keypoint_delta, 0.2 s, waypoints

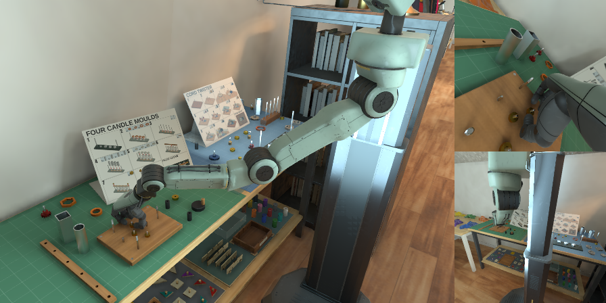R -313 802 915, 8 99 9, -93 4 38, 15, tips 22 33 129, 23 83 130, 8 52 86, -13 48 76. Base. Camera 821, 1 47 88, 100 -3 0

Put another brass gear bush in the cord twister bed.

R500482509503500498495500502t500500500i499500500m500501503r500500503 B500500500
